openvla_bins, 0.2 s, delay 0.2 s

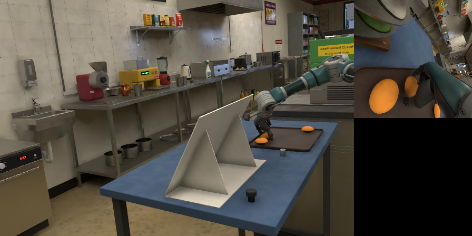R 427 85 1510, 45 85 28, -27 -16 95, 44, tips 15 6 124, 15 87 126, 7 44 74, -10 41 66, -21 39 60. Base. Camera 440, -9 -98 -20

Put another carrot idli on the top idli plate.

128 128 128 128 128 128 82 128 137 128 128 120 128 128 128 128 128 128 128 128 128 128 128 128 128
